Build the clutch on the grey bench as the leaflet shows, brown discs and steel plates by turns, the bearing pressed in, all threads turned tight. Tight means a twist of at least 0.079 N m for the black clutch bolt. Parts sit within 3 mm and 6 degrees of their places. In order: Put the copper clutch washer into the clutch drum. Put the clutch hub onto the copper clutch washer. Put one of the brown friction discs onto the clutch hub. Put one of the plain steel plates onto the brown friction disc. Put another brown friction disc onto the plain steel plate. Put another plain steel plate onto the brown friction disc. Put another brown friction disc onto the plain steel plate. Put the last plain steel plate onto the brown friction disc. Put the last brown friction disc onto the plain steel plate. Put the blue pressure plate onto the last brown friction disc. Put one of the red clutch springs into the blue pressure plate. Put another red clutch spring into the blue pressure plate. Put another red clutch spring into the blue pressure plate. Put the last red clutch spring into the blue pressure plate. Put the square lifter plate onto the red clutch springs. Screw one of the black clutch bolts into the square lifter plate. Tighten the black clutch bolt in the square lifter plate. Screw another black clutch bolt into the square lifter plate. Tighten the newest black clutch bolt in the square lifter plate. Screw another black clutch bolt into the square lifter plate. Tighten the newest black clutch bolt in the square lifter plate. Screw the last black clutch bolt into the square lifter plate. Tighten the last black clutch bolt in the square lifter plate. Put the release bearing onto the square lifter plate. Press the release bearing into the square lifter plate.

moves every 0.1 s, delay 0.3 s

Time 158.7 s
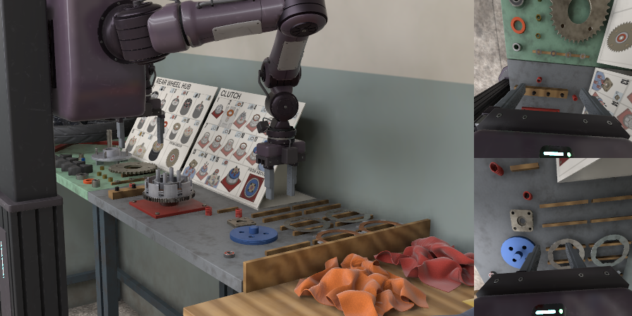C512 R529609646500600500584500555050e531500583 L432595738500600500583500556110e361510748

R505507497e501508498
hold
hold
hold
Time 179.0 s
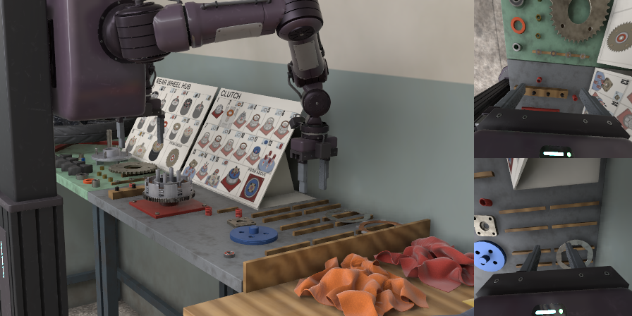C512 R550609661499600500583501555050e530502600 L432596738500600500583500556110e361510748

R514511495
R505506498
hold
hold
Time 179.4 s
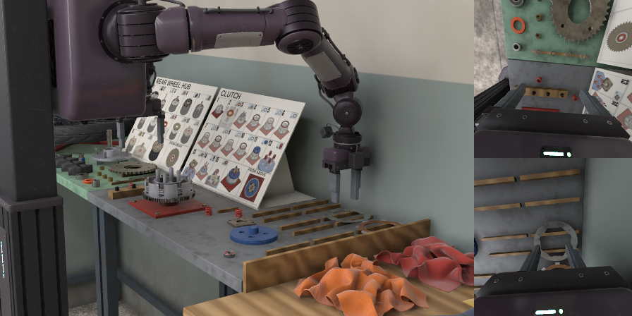C512 R567615657499600500583501555050e530509602 L432596738500600500583500556110e361510748

hold
R499506499
R499513499
R499516498
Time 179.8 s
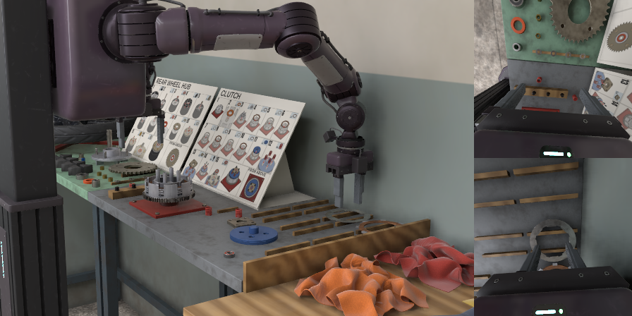C512 R569617657500600500583500555050e530510603 L432596738500600500583500556110e361510748

R499513498501500500515
R499508499
hold
R499500499
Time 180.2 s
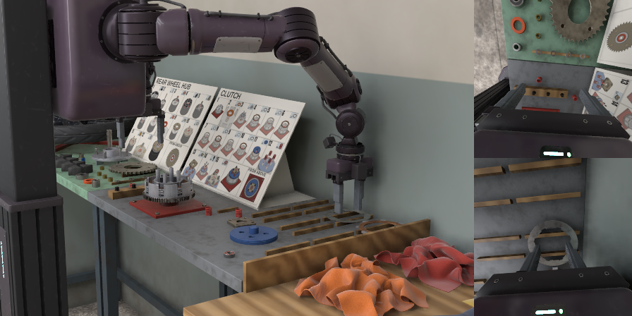C512 R569621657500600500584500555050e530513604 L432596738500600500583500556110e361510748

hold
hold
hold
hold
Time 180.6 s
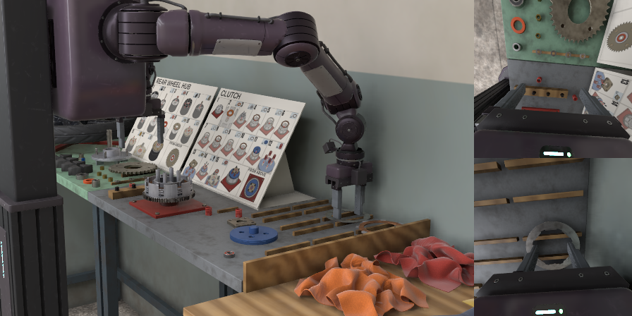C512 R569624657500600501583500555059e530515604 L432596738500600500583500556110e361510748

hold
hold
R499500499
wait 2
R496493500
R490486501
R479482504
R466483506
R457484509
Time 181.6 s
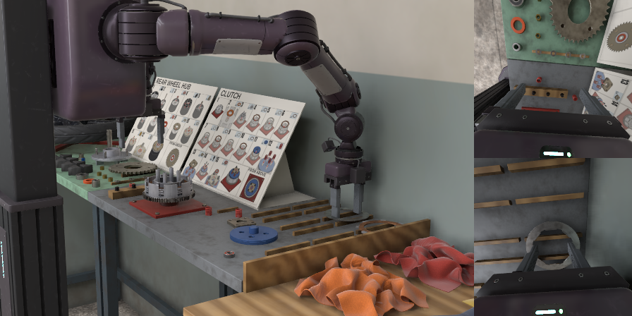C512 R567622657500600501584500555059e530514604 L432596738500600500583500556110e361510748

R453486511
R450487512499500500500
R450488511
R450488511
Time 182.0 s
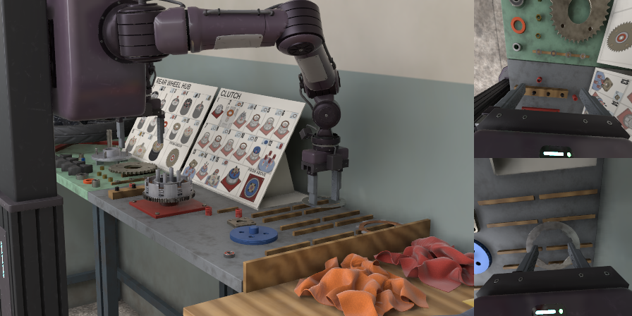C512 R552615661500600501584500555059e531509599 L432595738500600500583500556110e361510748

R451488511
R450488511
R450488511500499500500e496496518
R451488511e494495522
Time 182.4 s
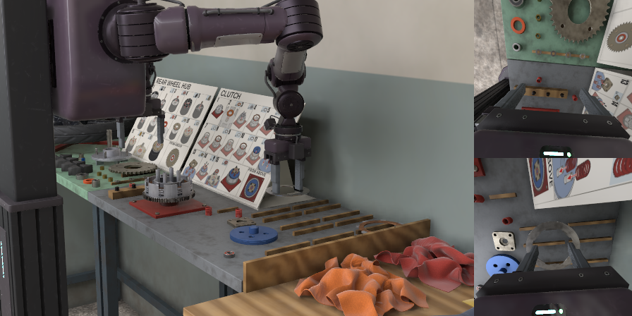C512 R530610667500600500584500555059e531507600 L432596739500600500583500556110e361510748

R451488512e493497524
R450488512500500501500e492498525
R450488511e488489529
R451488511e483488534
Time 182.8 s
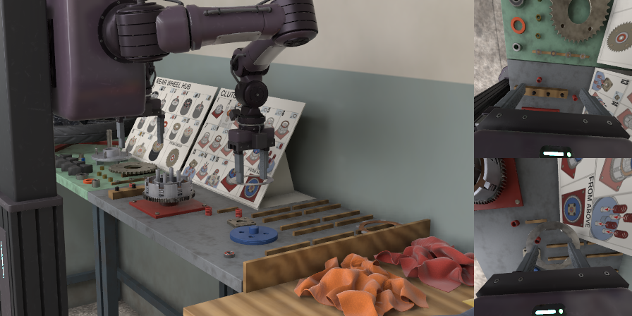C512 R508604672501600500583499556059e529505607 L432596738500600500583500556110e361509748

R450489511e481487534
R450491511e477487535
R451494511
R453498511
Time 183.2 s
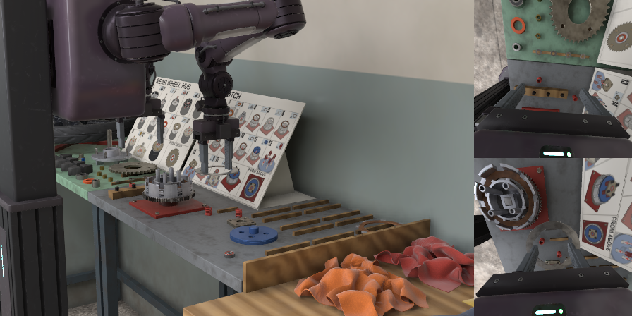C512 R485599678500600500583500555059e524502620 L432595739500600500583500556110e362510748

R457503509
R468509507
R480514504
R491516500
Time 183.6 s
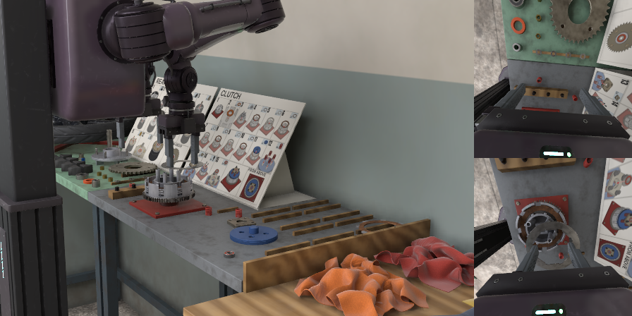C512 R464598683500600500583500556059e514500635 L432596739500600500583500556110e362510748

R497514499
R501508499
R500502498
hold
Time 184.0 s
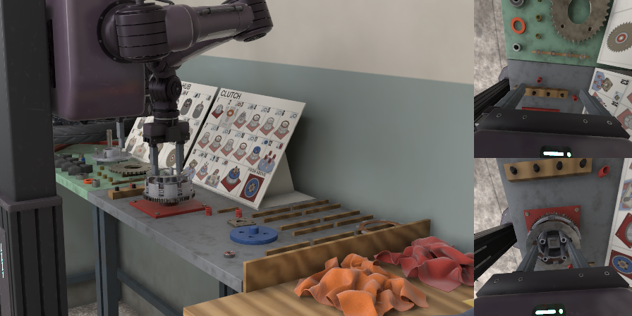C512 R456604685500600500583500555059e508505642 L432596739500600500583500556110e362509748

hold
R500500499
R500502499
R501504499
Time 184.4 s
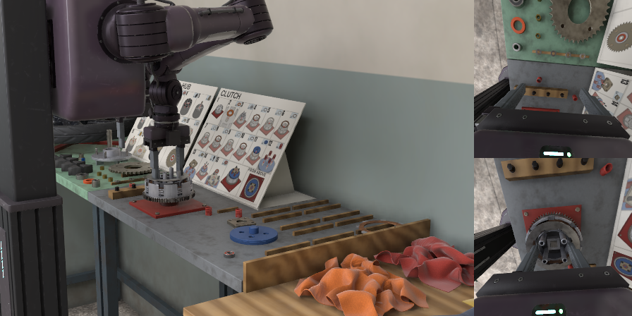C512 R456606685500600500583500556059e508506642 L432596738500600500583500556110e362510748

R501504499
R500502499
hold
hold
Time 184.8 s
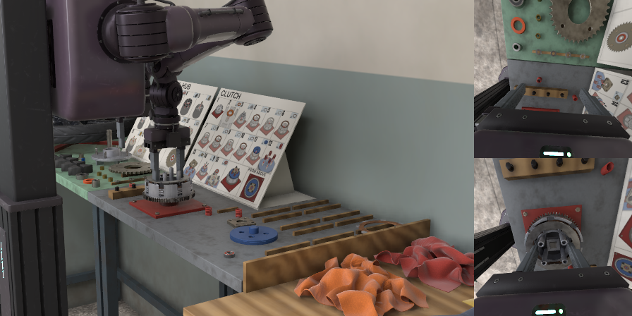C512 R457607685500600500583500556059e507507642 L432596739500600500583500556110e362510748

R500499499500499500490
hold
hold
hold
hold
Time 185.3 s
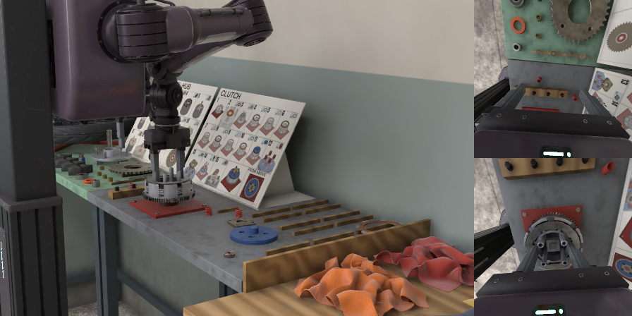C512 R457608685500600500583500556059e507507642 L432596738500600500583500556110e362510748

hold
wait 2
R500491498e499492500
R500482498500500500507
R504479497
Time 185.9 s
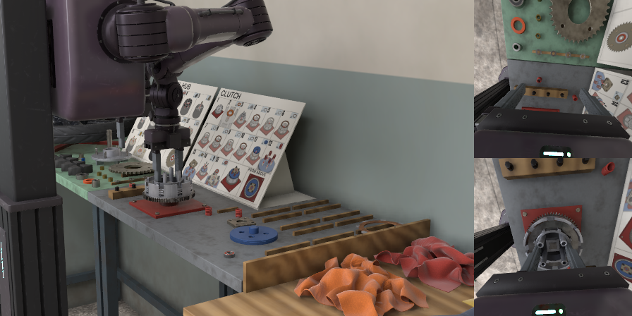C512 R457608685500600500583500556049e507507642 L432596739500600500583500556110e362510748

R511481494
R523486489
R533491484
R541497481
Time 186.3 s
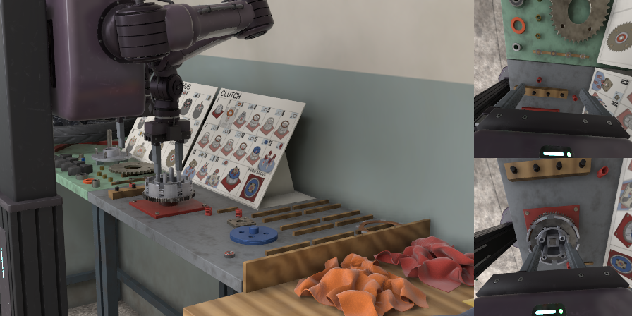C512 R457601685500600500583500556056e508503641 L432596739500600500583500556110e362510748

R546502480
R548505479e520496466
R547505479e517496466
R547505480e516497464
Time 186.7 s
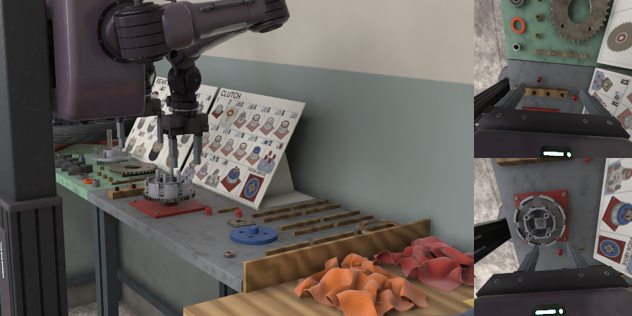C512 R471597679500600500583500556056e517499630 L432596738500600500583500556110e362509748

R547506479e512498467
R548505479e510497467
R548505479e508499469
R548505480500501499500e506500472
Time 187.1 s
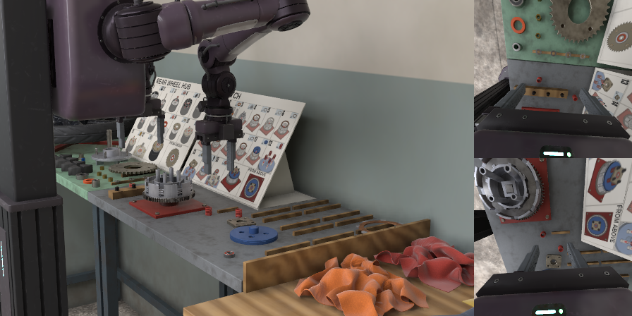C512 R493600671500600500583501556056e526498613 L432596738500600500583500556110e362509748

R547505480e504500476
R547505480e503500478
R547506479
R547506479
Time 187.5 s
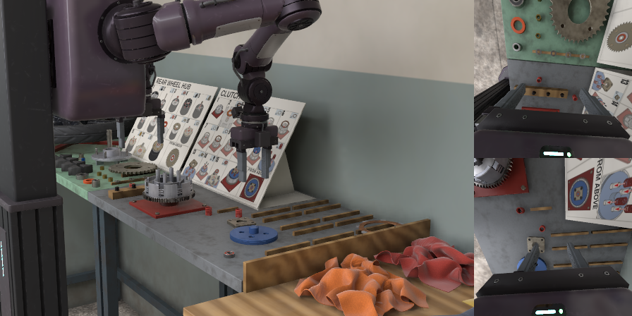C512 R514603662500600500583500556056e530497599 L432596738500600500583500556110e361510748

R547506479
R547505480e502510486
R547505479
R548505480e501511494
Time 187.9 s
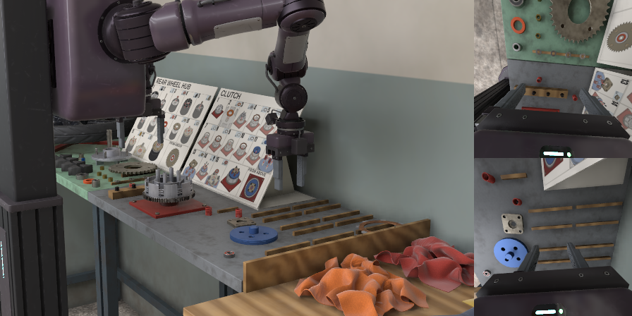C512 R535605653500600499583500556056e531497589 L432596738500600500583500556110e361510748

R548506480e502515497
R547506480
R546506480e502514507
R542508481
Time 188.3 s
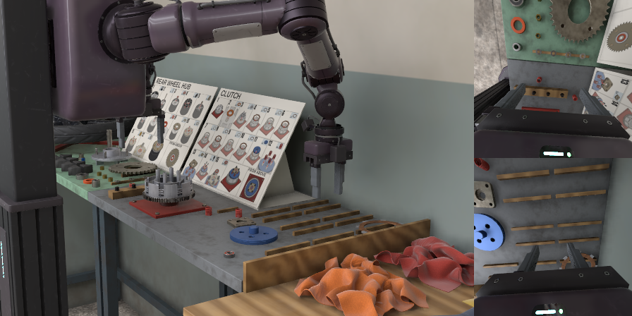C512 R557608644500600500583500556056e531502584 L432596738500600500583500556110e361510748

R537510484
R525511489
R513511494
R505506497
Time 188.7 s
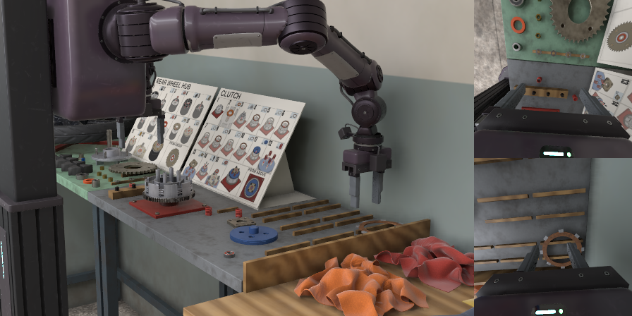C512 R578611636500600499583500556056e532508587 L432596738500600500583500556110e361510748

hold
hold
hold
R498507498501501500500
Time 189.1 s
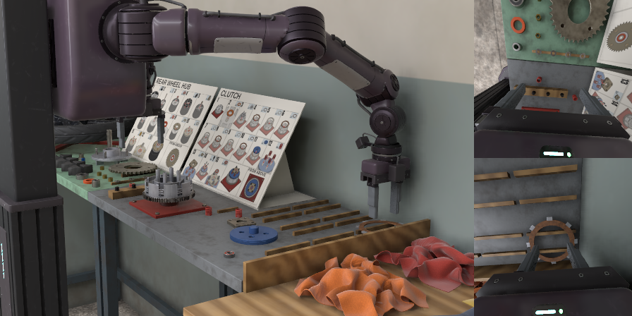C512 R585616633500600499583500556056e532512591 L432596738500600500583500556110e361510748

R497515497
R498517497
R499514499500500500515
R498509499
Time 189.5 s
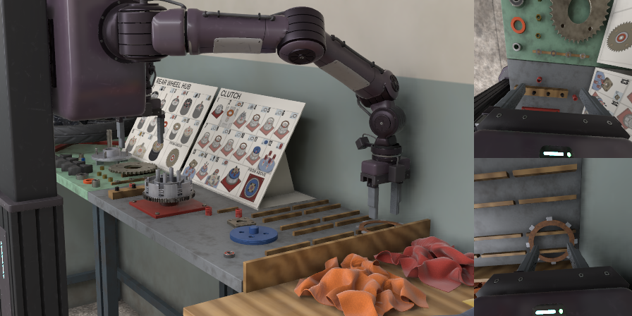C512 R585617633500600500583500555056e532513591 L432595738500600500583500556110e361510748

R498503499
R499500500
hold
hold
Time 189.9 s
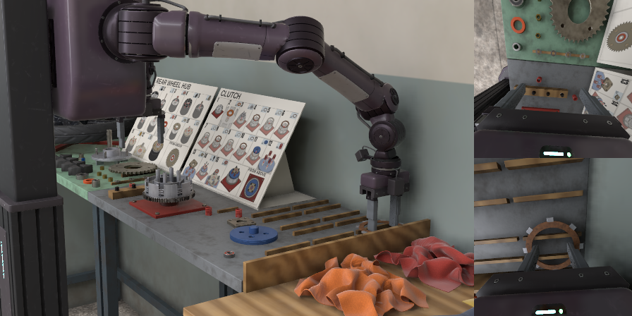C512 R585624632500600500584500555056e532517592 L432596738500600500583500556110e361510748

hold
hold
R496493500
R490486502
R479483507
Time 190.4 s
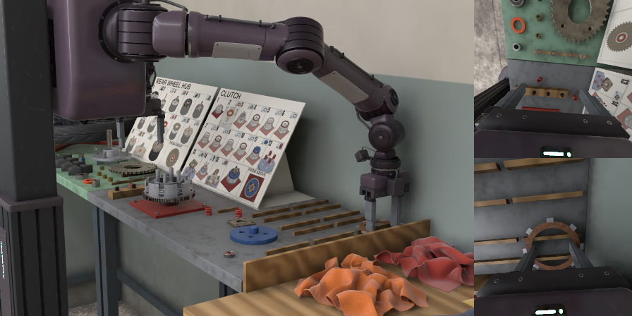C512 R585624632500600500584500555066e532517593 L432595738500600500583500556110e361510748

R467484511
R458486516
R454488518e500490492
R452489519
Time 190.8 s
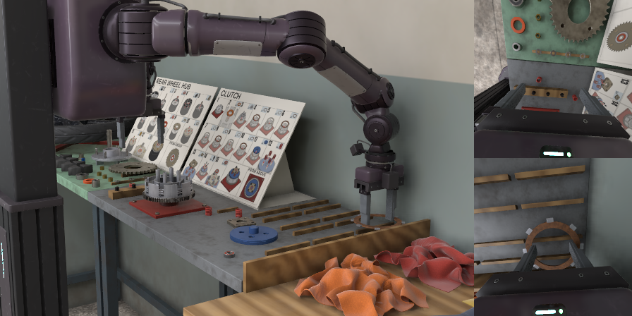C512 R580619634500600500584500555066e532513588 L432596738500600500583500556110e361510748

R453490519
R452490519
R452490518
R452490518e500497511
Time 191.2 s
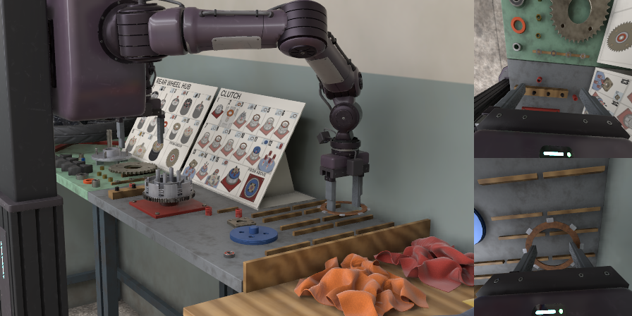C512 R561614642501600500584500555066e532509583 L432596738500600500583500556110e361510748

R452490518e500496515
R452490519e500499518
R452490519e500500520
R453491518e499498524
